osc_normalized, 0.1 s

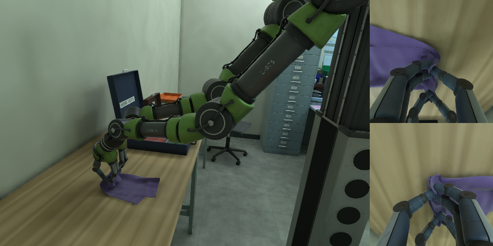R 706 -38 864, 6 10 -99, -100 -1 -6, 0, tips 0 -1 142, 12 12 144, -12 8 147. L 694 46 863, 6 -10 -99, 100 1 6, 0, tips 0 7 143, 12 -8 144, -12 -5 145. Base. Camera 291 768 1356, 14 -94 -31, -99 -16 5

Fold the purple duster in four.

[0.021, 0.002, -0.012, 0.010, -0.014, -0.001, 1.00, 0.000, 0.000, 0.000, 0.000, 0.000, 0.000, 0.000, 0.000, 0.000, 0.015, 0.005, -0.014, 0.000, -0.013, 0.001, 1.00, 0.000, 0.000, 0.000, 0.000, 0.000, 0.000, 0.000, 0.000, 0.000, 0.000, 0.000, 0.000]
